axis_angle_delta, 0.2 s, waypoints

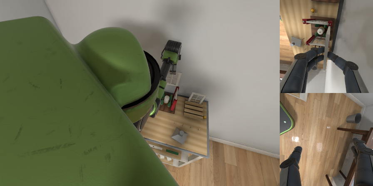R 340 -316 111, 40 -15 -90, 85 -31 43, 126, tips 0 -75 146, 12 74 147, -12 74 147. L 529 584 340, 10 -16 -98, 62 78 -6, 3, tips 0 9 145, 12 -11 146, -12 -11 146. Base. Head 68 55. Camera 60 69 998, 22 54 -82, 93 -38 0

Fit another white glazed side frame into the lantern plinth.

right position: 0.0 0.0 0.0; index: 0.0 0.0 0.0; middle: 0.0 0.0 0.0
left position: 0.0 -0.1 -0.9; rotation: 0.86 -0.42 0.29 0.1; gripper: 0.0; thumb: 0.0 -0.9 -0.4; index: 0.0 0.8 -0.3; middle: 0.0 0.8 -0.3
base: 0.0 0.0 0.0
